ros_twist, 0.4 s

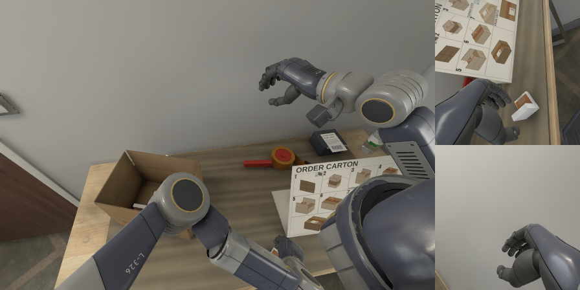R 443 -288 517, 55 15 -82, 79 21 57, 25, tips 15 26 124, 21 67 126, 4 66 125, -13 67 121, -27 69 109. L 142 -248 106, 15 23 -96, -47 87 14, 43, tips 15 -18 124, 21 -76 125, 4 -76 125, -13 -77 121, -28 -79 109. Base. Head -20 50. Camera 105 -29 803, 60 -22 -77, -34 -94 0

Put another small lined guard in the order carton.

right_twist: {linear: {x: -0.001, y: -0.001, z: 0.000}, angular: {x: 0.00, y: 0.00, z: 0.00}}
right_gripper: {position: 0.025}
right_thumb: {thumb_x: 0.000, thumb_y: 0.000, thumb_z: 0.000}
right_index: {index_x: 0.000, index_y: 0.000, index_z: 0.000}
right_middle: {middle_x: 0.000, middle_y: 0.000, middle_z: 0.000}
right_ring: {ring_x: 0.000, ring_y: 0.000, ring_z: 0.000}
right_little: {little_x: 0.000, little_y: 0.000, little_z: 0.000}
left_twist: {linear: {x: 0.008, y: -0.002, z: -0.119}, angular: {x: 0.00, y: 0.01, z: 0.04}}
left_gripper: {position: 0.043}
left_thumb: {thumb_x: 0.000, thumb_y: 0.000, thumb_z: 0.000}
left_index: {index_x: 0.000, index_y: 0.000, index_z: 0.000}
left_middle: {middle_x: 0.000, middle_y: 0.000, middle_z: 0.000}
left_ring: {ring_x: 0.000, ring_y: 0.000, ring_z: 0.000}
left_little: {little_x: 0.000, little_y: 0.000, little_z: 0.000}
cmd_vel: {linear: {x: 0.000, y: 0.000}, angular: {z: 0.000}}
head: {pan: 0.00, tilt: 0.00}
